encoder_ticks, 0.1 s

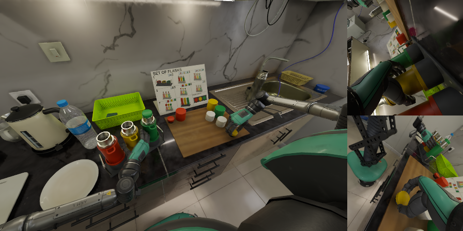R joints 58 81 -81 65 133 -79 -115, 355 -522 47, 0 0 -100, 8 100 0, 37, tips 16 22 124, 23 73 125, 6 74 125, -10 40 64, -21 39 57. L joints 53 35 -100 115 -41 -67 18, 460 8 102, 94 29 -17, -30 96 0, 75, tips 15 -1 125, 21 -92 125, 4 -92 126, -12 -93 122, -27 -93 108. Torso joints 347. Base. Head -23 40. Camera 95 -33 551, 68 -30 -67, -39 -92 1
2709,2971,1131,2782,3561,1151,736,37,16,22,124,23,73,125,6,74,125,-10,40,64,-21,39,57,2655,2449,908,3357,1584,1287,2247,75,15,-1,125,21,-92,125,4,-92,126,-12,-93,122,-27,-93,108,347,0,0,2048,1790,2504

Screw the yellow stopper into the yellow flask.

2722,3006,1147,2890,3534,1157,784,22,18,52,114,22,56,121,5,56,119,-10,40,61,-20,39,56,2655,2450,907,3358,1583,1287,2248,75,15,-1,125,21,-92,125,4,-91,126,-12,-93,122,-27,-94,108,347,0,0,2048,1789,2503
